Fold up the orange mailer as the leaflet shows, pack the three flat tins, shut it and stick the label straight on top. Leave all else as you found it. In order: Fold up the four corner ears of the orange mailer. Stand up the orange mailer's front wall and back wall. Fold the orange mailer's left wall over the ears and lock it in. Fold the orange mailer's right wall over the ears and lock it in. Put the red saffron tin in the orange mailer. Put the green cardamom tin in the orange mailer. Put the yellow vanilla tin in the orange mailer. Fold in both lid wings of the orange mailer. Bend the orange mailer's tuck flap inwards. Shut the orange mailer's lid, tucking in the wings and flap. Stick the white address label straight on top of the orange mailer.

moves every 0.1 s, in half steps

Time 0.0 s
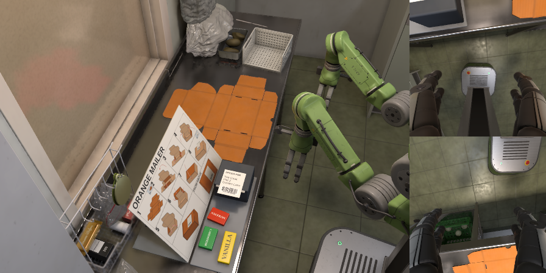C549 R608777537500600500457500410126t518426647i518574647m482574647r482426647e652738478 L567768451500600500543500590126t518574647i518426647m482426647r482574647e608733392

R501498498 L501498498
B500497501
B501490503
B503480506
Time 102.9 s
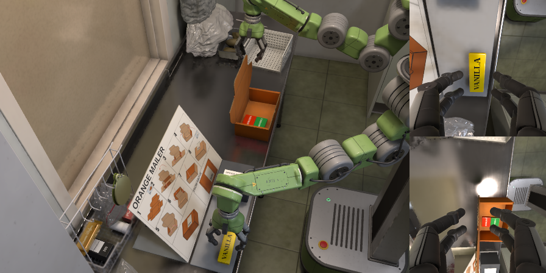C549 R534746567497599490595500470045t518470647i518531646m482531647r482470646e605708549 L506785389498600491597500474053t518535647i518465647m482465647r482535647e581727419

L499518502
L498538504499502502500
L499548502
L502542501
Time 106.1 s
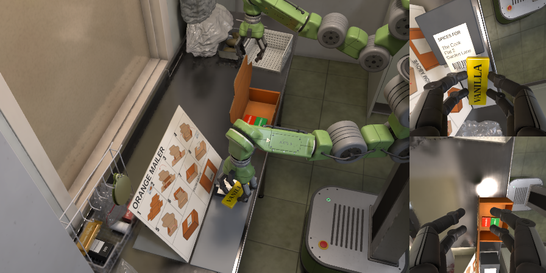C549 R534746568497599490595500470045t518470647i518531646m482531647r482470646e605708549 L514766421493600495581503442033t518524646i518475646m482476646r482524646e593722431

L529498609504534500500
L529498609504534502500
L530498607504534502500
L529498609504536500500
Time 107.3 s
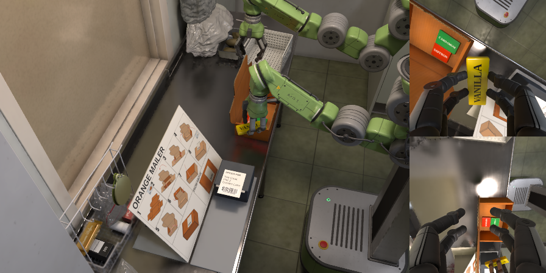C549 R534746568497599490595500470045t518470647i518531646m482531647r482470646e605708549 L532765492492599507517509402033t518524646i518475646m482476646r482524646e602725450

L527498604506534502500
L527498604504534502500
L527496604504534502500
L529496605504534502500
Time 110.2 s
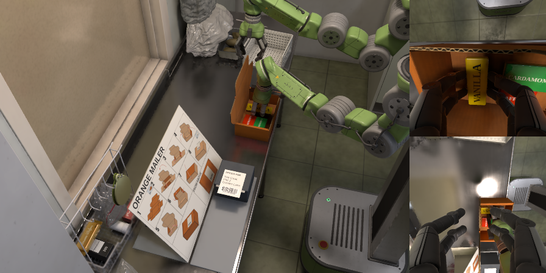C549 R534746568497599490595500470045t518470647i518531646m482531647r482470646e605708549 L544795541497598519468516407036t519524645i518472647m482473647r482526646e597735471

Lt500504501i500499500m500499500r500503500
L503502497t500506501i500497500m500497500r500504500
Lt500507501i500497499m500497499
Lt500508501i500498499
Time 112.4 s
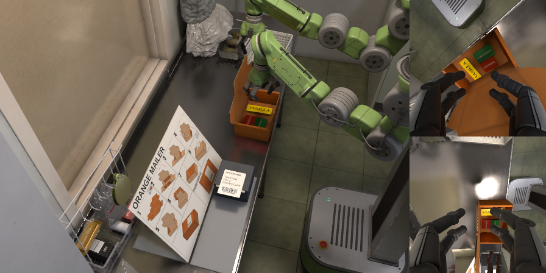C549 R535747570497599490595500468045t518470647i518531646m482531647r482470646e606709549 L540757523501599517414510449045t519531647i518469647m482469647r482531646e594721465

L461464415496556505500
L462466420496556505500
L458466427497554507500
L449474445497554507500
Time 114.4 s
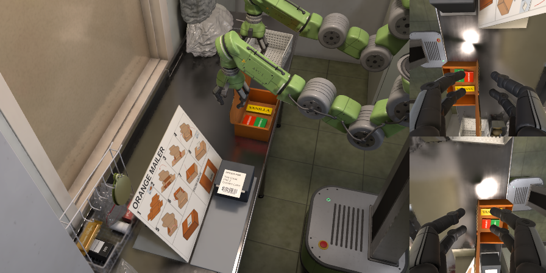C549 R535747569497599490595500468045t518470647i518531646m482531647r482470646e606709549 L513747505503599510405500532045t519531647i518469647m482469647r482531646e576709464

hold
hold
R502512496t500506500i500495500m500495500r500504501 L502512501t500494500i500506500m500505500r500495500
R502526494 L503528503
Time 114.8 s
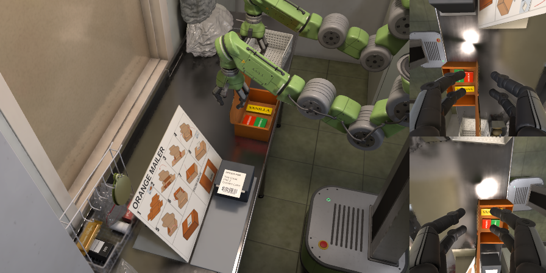C549 R535748569497599490595500468043t518471647i518530646m482530647r482471646e606709549 L513748505503599510405500532043t519530647i518470647m482470647r482530646e576710464

R502534494t500506499i500495500m500495500r500504500 L503536503t500494500i500506500m500505500e498516504
R500534496t500506500i500495500m500495500r500505500e501520498 L501534503500502500500t500494500i500506500m500505500r500495500e500514500
R500536496t500505500i500495500m500495500r500505500 L501532503t500494500i500506500m500505500r500495500
R500530496499502502500t500505500i500495500m500495500r500505500 L501532503t500494500i500506500m500505500
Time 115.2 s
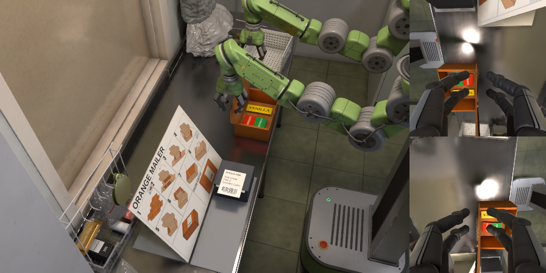C549 R535756569497599490595500468028t518479647i518523646m482524646r482476647e607714549 L513756506504599510406500533027t519521647i518478647m482477647r482524646e577714464

R502518496t500505500i500495500m500495500r500505500 L500518500t500494500i500506500m500505500r500495500
Rt500505500i500495500m500495500r500505500 L503506499t500494500i500506500m500505500r500496500
Rt500505500i500495500m500495500r500505500 Lt500494500i500506500m500505500r500496500
R501498498t500505500i500495500m500495500r500505500 Lt500494500i500506500m500505500r500495500
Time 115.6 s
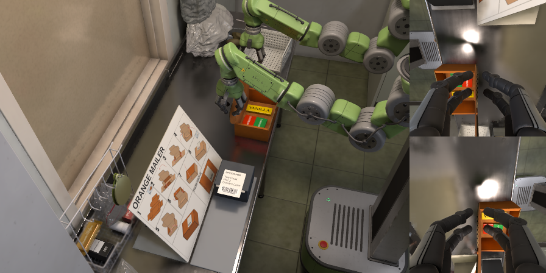C549 R535759568496599490594500467018t518485647i518518646m482519647r482481647e607716548 L513758506503599510406500533014t519515647i518484647m482482647r482519646e577715464

Rt500505500i500495500m500495500r500505500 Lt500494500i500506500m500505500
Rt500505500i500495500m500495500r500505500 Lt500494500i500506500m500505500r500495500
Rt500505500i500495500m500495500r500505500 Lt500494500i500506500m500505500r500495500
R505498498500504500500t500505500i500495500m500495500r500505500 L503498497500496500500i500506499m500505500r500495500
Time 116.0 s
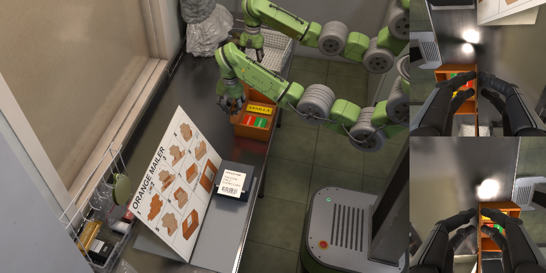C549 R534759568496599490594500467004t518492647i518512647m482512647r482488647e607716548 L513758506503599510406500533001t519507647i518490648m482488647r482513646e577715464

R516498493500524500500t500504500i500495500m500495500r500505500 L515498495500474500500t500500499i500501499m500505500r500495500
R527498487502548501500t501500500i500495500m500495500r500506500 L529500492501452503500m500505500r500495500
R534498481503560508500i500500499m500499500r500506500 L538500487504440506500m500500499r500495500
R532500474504560517500t500511495i500488494m500487494r500512494 L538500485506438511500r500495500
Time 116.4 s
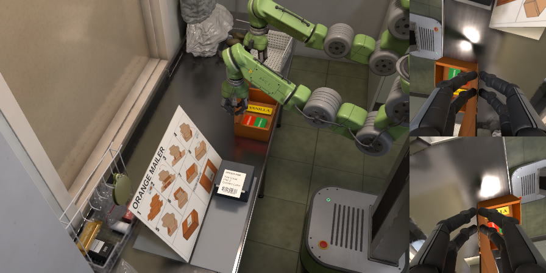C549 R537758567493599492584501446001t518492648i518508647m482510647r482493647e614718545 L516758505499599511401498510001t519509647i518491647m482491647r482509647e583718461

R526504467504560521500t500522488i500476486m500475485r500522486 L535504484509438515500t500493497i500508497m500509496r500494497
R520506463502560520500t500528484i500468480m500465477r500529479 L530506484511438515500t500484493i500520490m500524489r500482490
R513506458500560522500 L524508484514436514500t500476487i500530481m500536479r500472481
R507508455498558521500t500525485m500467479 L522510483516436513500t500475485i500531479m500536477r500470479
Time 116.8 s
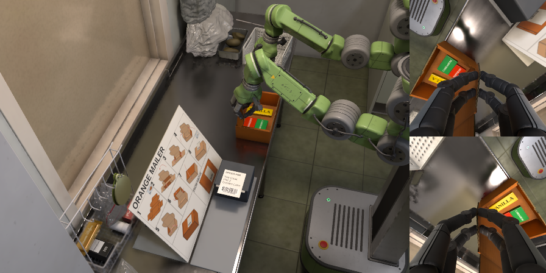C549 R542759560475597503547515413000t519494647i518506645m482508646r482495646e628726538 L523759501481597514410488459000t519508647i518495645m482492646r482505646e597725455

R504510452494556521500 L520512482516438513500m500535478
R504510452491556522500 L519512484519438512500
R503510451488556523500 L518512488521438513500
R500510452488556525500 L517514490523438512500t499477486
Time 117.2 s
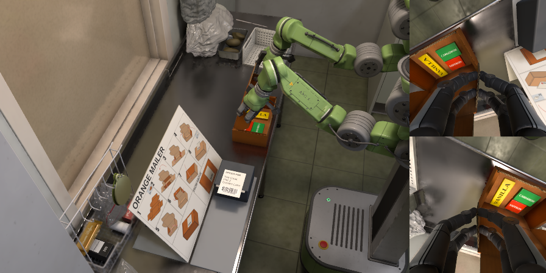C549 R543762550463592512504514401000t519494646i518506645m482507646r482495646e638730533 L526761498465593514439489421000t519507646i518495645m482493646r482505645e608731449

R498512456486556524500 L516514493525440512500
R500512459484554524500 L514514497527442513500
R500510463481554525500 L514514503528442511500
R501510470481550525500 L512514507529448509500
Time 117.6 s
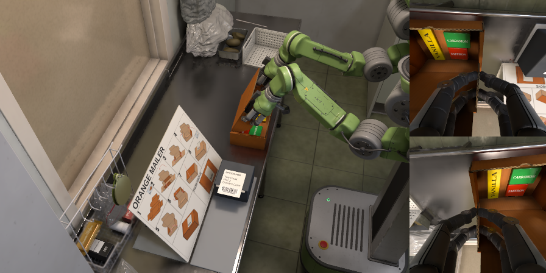C549 R542764542454587519463501407000t519494646i518506645m482507646r482494646e644733530 L529763497451586513479503402000t518507646i518495645m482493646r482505645e617736444

R501506481489532517500 L509510506519468506500
Rt499525485m500469480 L506506502507488503500
Re483556500 Le487538510
L501502503
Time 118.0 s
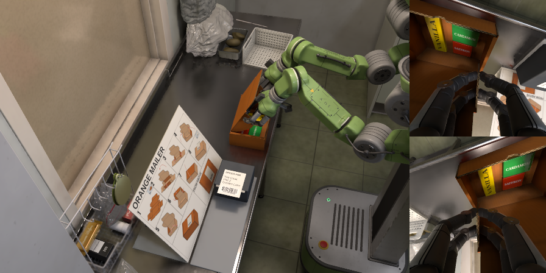C549 R542765540451584522450493414000t518494646i518506645m482507646r482494646e645739529 L530764497446583513493511401000t518507646i518495645m482493646r482505645e619738443

Le485530511
hold
hold
hold
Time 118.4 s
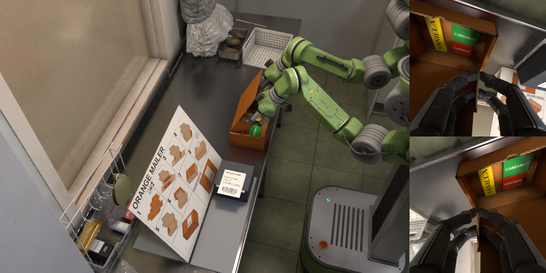C549 R542765540451584522450493414000t518494646i518506645m482507646r482494646e644741529 L530764497446583513493511401000t518507646i518495645m482493646r482505645e619740444

R495490507500494494500t500519489i500476486m500476486r500523486 L493494497496506494500t500482491i500525486m500526485r500476486
R488482514501488487500t500507497i500491496m500491496r500508496 L483486495492510488500t500494497i500509496m500510496r500491496
R483480521500486478500t500499500i500501500m500500499r500499500 L473482491489512478500t500501500i500499500m500500499r500501500e441480532
R482482527498486473500t500499500i500501500m500500499r500498500e429468510 L469482487487512473500t500501500i500499500m500500499e459492522
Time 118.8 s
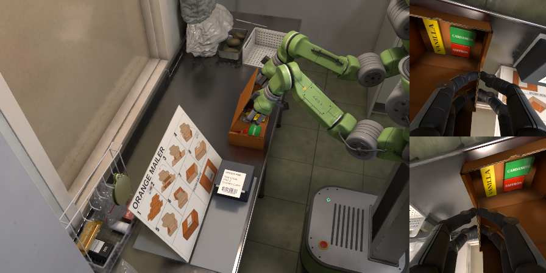C549 R540762543458589518455497411000t518492647i518507645m482511647r482495645e637737530 L527762497454588512488507401000t518509647i518494646m482490647r482505645e612737447

R482482529496488472500t500499499i500502500m500499499r500497500e426472513 L469484485487512473500t500501499i500498500m500501499r500503500e463490517
R484484528497490475500t500499499i500502500m500497498r500496500 L472486484489510474500t500501499i500498499m500502498r500504500
R486484524496492477500t500495499i500506500m500498498r500493501 L473486487490506477500t500505499i500494500m500500498r500507500
R494486519497494481500t500489499i500512501m500503498r500488501 L477480486492502482500t500511500i500488501m500496498r500513501
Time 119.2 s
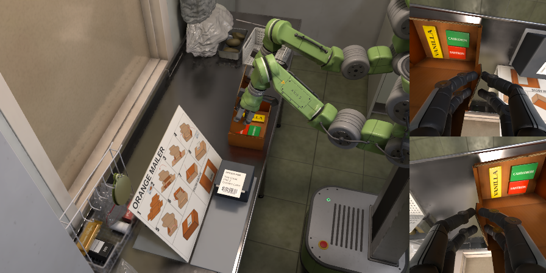C549 R537760547472595513462502408004t518489647i518509645m482519648r482492645e624731533 L522760494470595508481503402004t518512646i518492645m482481648r482508645e599730453

R533490503498496488500t501483499i500517501m500507497r500484501e503494503 L493450486498492488500t500518500i500483501m500492497r500517501e475474509
R573502484500494496500t501484499i500514501m500509497r500486501e548528494 L508418490504480495500t500518500i500486501m500492497r500514501
R575530474500492500500t500493500m500507499r500491500 L523414503510464496500t500510500m500494499
R550556473498490504500t500500501i500503500m500502501 L530428512517450494500t501500500r500504500
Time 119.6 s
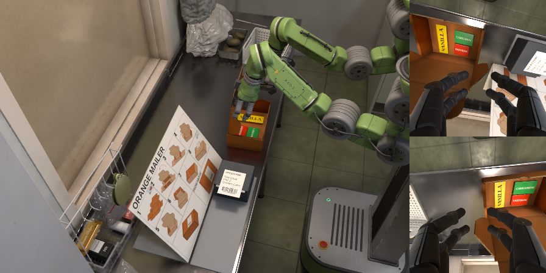C549 R545760547478597511466503406039t519471646i518525646m482527645r482476647e630734532 L520748493476597506491504401039t518531646i518476647m482473645r482524646e595721455

R515584480497490503500r500498500 L526444517520442493500t500495500i500498500m500500501
R490588487495494502500t500502500 L518452520520440493500m500501501
R485558494497496501500 L510458523520440493500
R494520498 L505462524522440494500
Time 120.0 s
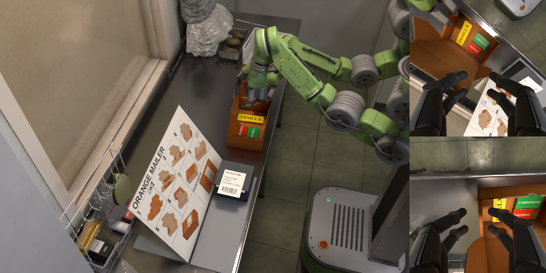C549 R547776543475597507471500404038t519473647i518527646m482527647r482473647e635742532 L525736497477597510532518407038t518528646i518473647m482472646r482527646e596715456

L500468526522440494500
R505496498 L495474528522440494500
L483482532522440494500
L470490535520440493500
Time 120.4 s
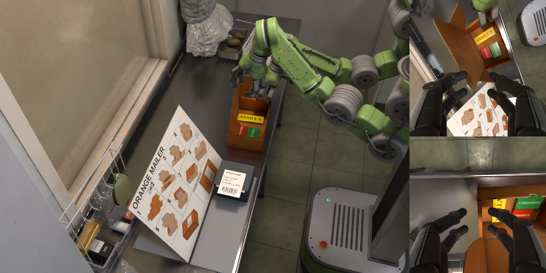C549 R547777543475597507472500404038t519473646i518527646m482527647r482473647e635742532 L524730504476596516573528438038t518527646i518473647m482473647r482527646e593711458

L463498539519442495500
L463500537519446495500
L478500523513466499500
hold
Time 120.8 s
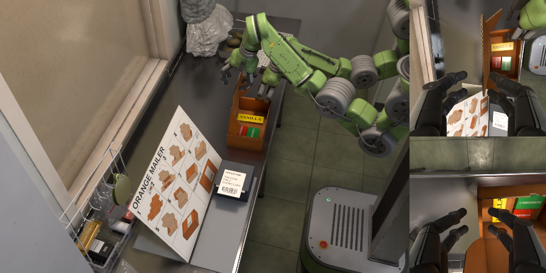C549 R547777543475597507472500404038t519473646i518527646m482527647r482473647e635742532 L516730511474595518591530472038t518527646i518473647m482473647r482527646e589708462

L503498497502498501500
L503498497502500501500
R501502498t500503500i500498500m500497500r500503500 Lt500498500i500503500m500503500r500498500
R496512498t500505500i500495500m500495500r500505500 L501512498t500496500i500505500m500505500r500496500
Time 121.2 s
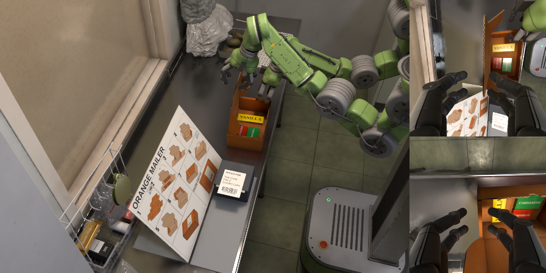C549 R547777543475597507472500404037t519474646i518526646m482526647r482474647e635743532 L516730511473595519591531473037t518527646i518473647m482473647r482527646e589708462

R494522500500498500500m500495500r500505500 L500520496500498500500t500496500i500505500m500505500r500496500
R492528499t500505500i500495500m500495500r500505500 L500524494500496500500t500496500i500505500m500505500r500496500
R494528498500496500500t500505500i500495500m500495500r500505500 L501524492t500496500i500505500m500505500r500496500
R494528498t500505500i500495500m500495500r500505500 L501524492500498500500t500496500i500505500m500505500r500496500
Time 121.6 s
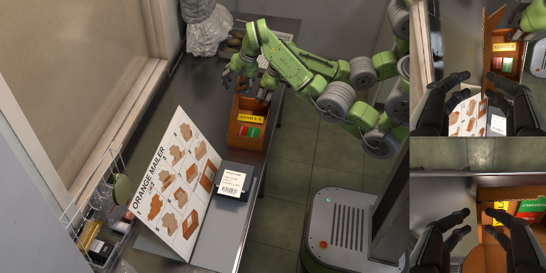C549 R545782543475597507473500404026t519479646i518521646m482521647r482479647e634744532 L516734510473595518592531475027t518522646i518479647m482479647r482522646e590711461

R494526498499498502500t500505500i500495500m500495500r500505500 L500524494500496500500t500496500i500505500m500505500r500496500
R496516498t500505500i500495500m500495500r500505500 L502514496t500496500i500505500m500505500r500496500
Rt500505500i500495500m500495500r500505500 L505504498t500496500i500505500m500505500r500496500
Rt500505500i500495500m500495500r500505500 Lt500496500i500505500m500505500r500496500e497518503
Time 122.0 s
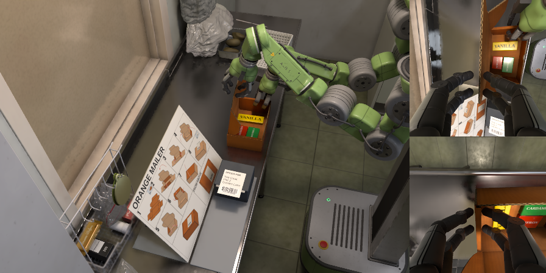C549 R544787543475597506475500403012t519486646i518515646m482515647r482486647e634746532 L516738509473595518592531477015t518517646i518485647m482485647r482517646e591713460

Rt500505500i500495500m500495500r500505500 L508498497t500496500i500505500m500505500r500496500
Rt500505500i500495500m500495500r500505500 L510498497t500496500i500505500m500505500r500496500
Rt500499500i500500499m500499500r500506500 L510500497t500496500i500505500m500505500r500496500
Rt500511494i500483492m500483492r500517492 L510500497t500496500i500505500m500505500r500496500
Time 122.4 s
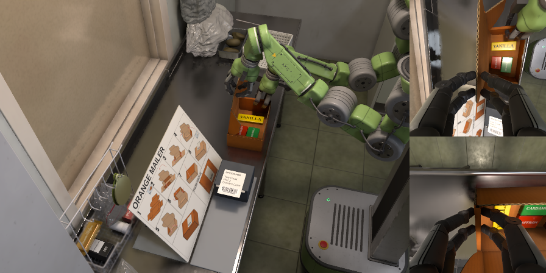C549 R544786542474596506475500403007t519489647i518512647m482512648r482489648e635746532 L517738509473595518592531476004t518512646i518491647m482491647r482513646e591715460

Rt500523487i500468481m500467480r500532480 L510500496t500496500i500505500m500505500r500496500
Rt500531480i500458470m500457468r500541468 L508500497t500496500r500495500
Rt500529481m500458469 Lt501500500i500502499m500501499r500499500
Rt500528482r500540470 Lt500489494i500519490m500518490r500484492
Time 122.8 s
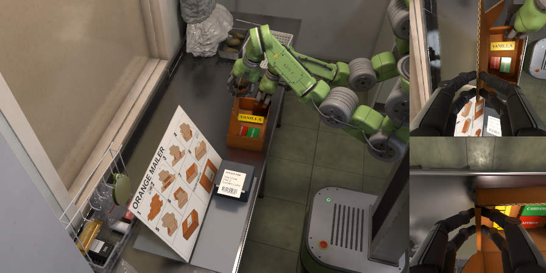C549 R544787542475597506475500403003t519492645i518510646m482510646r482492646e635746532 L519738509473595518592531476000t518509647i518493648m482493647r482510647e592715460

L503500499t500478487i500534477m500533478r500469480
Lt500470480i500542466m500541467r500459469
Lt500471481i500541467m500540468r500460470
L510500497501500507500i500540468m500540469r500461472
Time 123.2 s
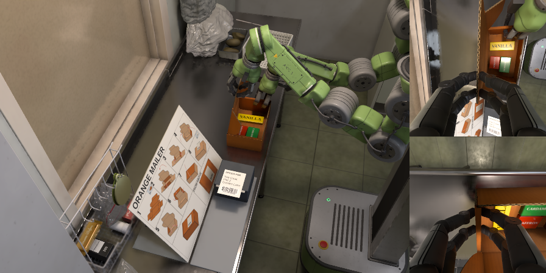C549 R544787543475597506475499403003t519492645i518510646m482510646r482492646e634746532 L519738509473595518592531476000t518507645i518495646m482495646r482508645e592715460

L524504495503500519500t500472482
L536510491509500532500
L541516489512500546500
L539526490514500555500
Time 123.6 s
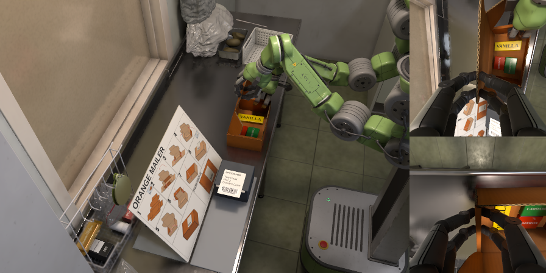C549 R544787543475597506475499403003t519492645i518511646m482510646r482492646e634746532 L524740507453585523583551479000t518507645i518495646m482495646r482507645e605728453

L532534491516500562500
L517542494516500567500
L501548498515498569500
L485552500515498569500
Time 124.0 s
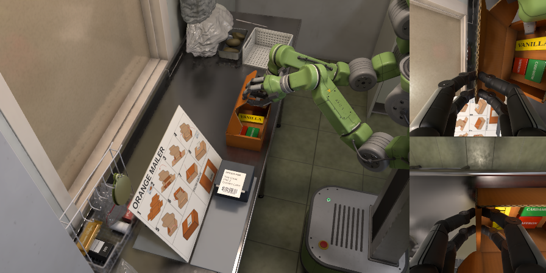C549 R544786542475597506474499403003t519492645i518511646m482510646r482491646e634746532 L528744506420551532550586488000t518506645i518495646m482494646r482506645e626747438

L473554502513498568500
L468550504514500562500
L469544507511500552500
L472540506510500545500r500462471
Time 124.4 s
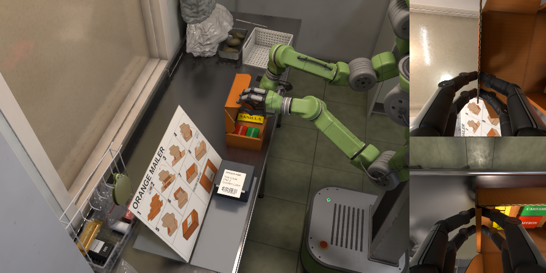C549 R544786542475597506474499403003t519492645i518511646m482510646r482491646e634746532 L522750508407508535507600498000t518507645i518495646m482495646r482507645e633759431

L479532504508500533500
L490522503504500517500
L504508495498498499500
L519494490496498483500
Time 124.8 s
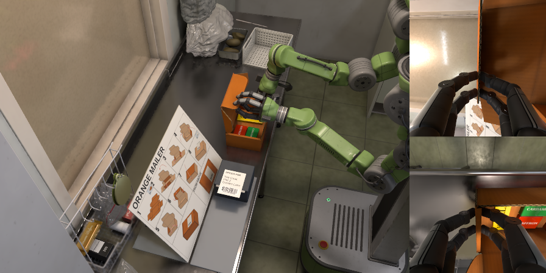C549 R544787543475597506474499403003t519492645i518511646m482510646r482491646e634746532 L520753509407492535492600502000t518507645i518495646m482495646r482507645e632764432

L529482488492498467500
L533474488488498454500
R503500499 L534474490486500449500
L531476493487500447500i500539470m500539470r500461470
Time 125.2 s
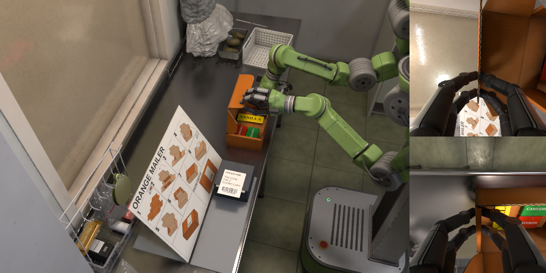C549 R544786542475597506475499403003t519492645i518511646m482510646r482492646e634746532 L526749506408521534520598495000t518507645i518495646m482495646r482507645e634755430

L523482496491500459500
L513492499495502481500
L504498500498500495500
hold
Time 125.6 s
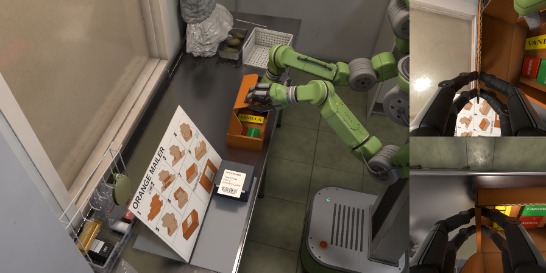C549 R544787542475597506475499403003t519492645i518511646m482510646r482492646e634746532 L529747506414538533537592490000t518507645i518495646m482495646r482507645e632752432

hold
Rt500526485i500460473m500460472r500538472 Lt500473482i500538472m500537472r500462472
Rt500513494i500479490m500478489r500521489 L497498501500500496500t500486493i500520489m500520489r500480489
Rt500499500i500499500m500499500r500501500 L493494501499500493500t500501500i500501500m500501500r500499500
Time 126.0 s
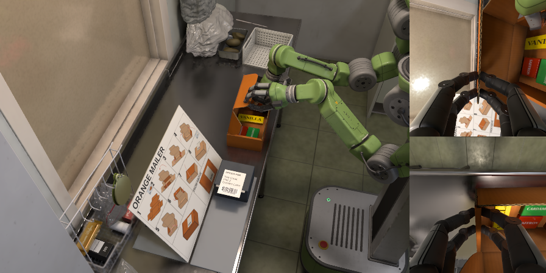C549 R544787542475597506475499403004t519491646i518511646m482511646r482491646e634746532 L529746506414540533539591490000t518508646i518495646m482495646r482508646e631751433

Ri500501500m500501500r500499500 L490492503497500490500i500499500m500499500r500501500
Rt500499500i500501500m500501500r500499500 L490490503497500490500t500501500i500499500m500499500r500501500
Rt500499499i500501499m500501499r500499499 L493490501497500490500t500501499i500499499m500499499r500501499
Rt500498499i500502499m500502499r500498499 L496490500497500490500t500502499i500498499m500498499r500502499
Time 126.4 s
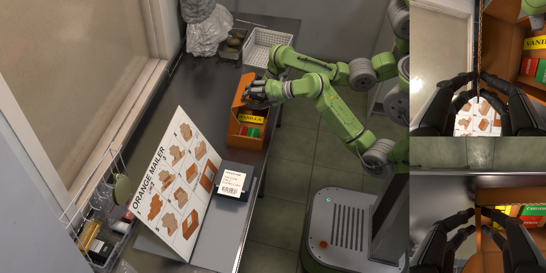C549 R544787542475597506475499403009t519488646i518513646m482513646r482488647e634746532 L527745507418547532546588488002t518511646i518493646m482493646r482511646e628749437

Rt500490500i500510500m500509500r500489500 L497490501499500493500t500510500i500487500m500487500r500509500
R503492499t500484501i500515500m500515500r500484500 L495488496500504496500t500515501i500481500m500481500r500515500
R502464501t500481501i500518500m500518500r500481500 L496492468501526492500t500519501i500479501m500479501r500519501
R503434503496500498500t500485500i500515500m500516500r500484500 L498490441503548488500t500518501i500481501m500481501r500519501
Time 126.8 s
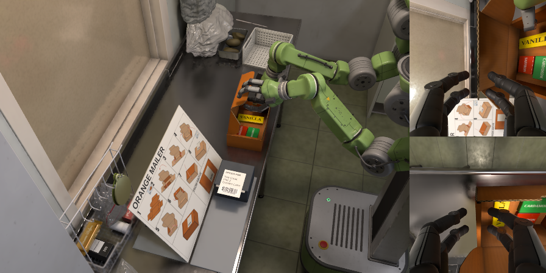C549 R544784543475597506475499403037t519473646i518526646m482526646r482474647e634745532 L526744505423551537549586484032t518525646i518477646m482477646r482523646e627748437

R507420520480500496500t500491500 L497484428505560489500t500511500
R511418541461502490500 L497484428506564490500r500507500
R511418558449502488500 L487492436506564490500t500501500
R509418564441502487500 L474502446505566489500
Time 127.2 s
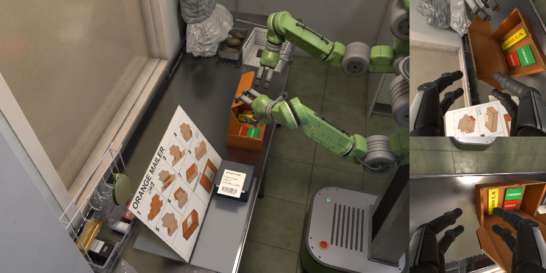C549 R546767549479596483473478406055t519465646i518535646m482536646r482465647e628733539 L525742491451554568544583466055t518536646i518465647m482465647r482536647e623744436

R499424562438502488500e448416576 L458514455505566489500
R484430556438502488500e466458547 L446524463505566489500e355458484
R459450537438502488500 L448528479505564489500
R433470520438500488500 L455530493505560489500
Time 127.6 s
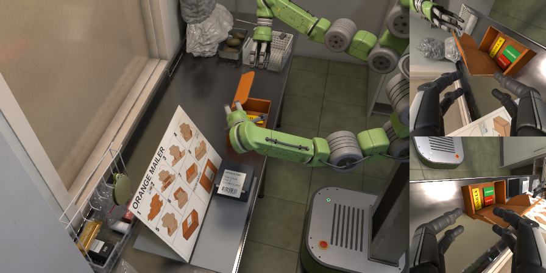C549 R541752560488577438467437429055t519464646i518535646m482536646r482464647e615718556 L515748483498553585528581449055t518536647i518465647m482465647r482536647e594736434

R426482496442502489500 L466524514504558491500
R438508466444504490500 L480526537502558490500
R457518457455504493500 L494516541501548492500
R482512471477502497500 L502504522502524496500
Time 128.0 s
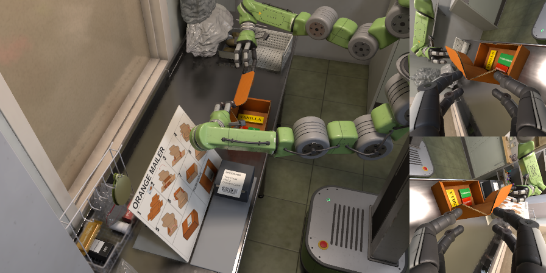C549 R528753555491551414461419456055t519464646i518535646m482536646r482464647e600712566 L511753490534550580513581443055t518536647i518465647m482465647r482536647e570722436

L505498504500506500500
hold
R504498495
Re497532501 Le496498500
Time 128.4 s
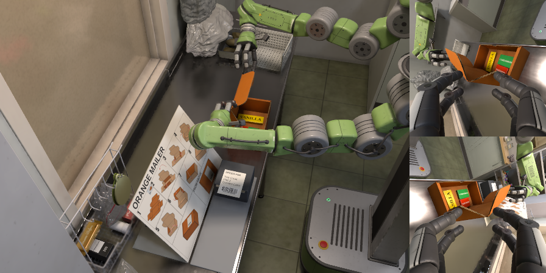C549 R529752554491551414461419456055t519464646i518535646m482536646r482464647e600712566 L512752490534550580512581443055t518536647i518465647m482465647r482536647e568721437

hold
hold
hold
hold
